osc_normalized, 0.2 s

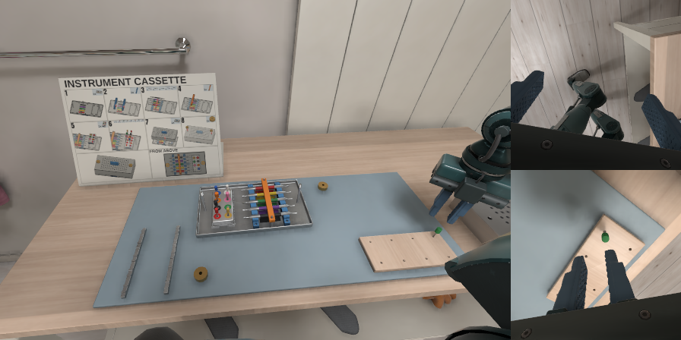R 268 -510 920, 1 1 -100, -85 -53 -1, 22. L 287 423 982, 1 1 -100, 79 -62 0, 110. Base. Camera 108 -30 1310, 71 -27 -65, -35 -94 0

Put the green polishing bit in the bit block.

[-0.042, -0.065, -0.075, 0.002, 0.000, -0.024, 0.61, 0.000, 0.000, 0.000, 0.000, 0.000, 0.000, -1.00, 0.000, 0.000, 0.000]
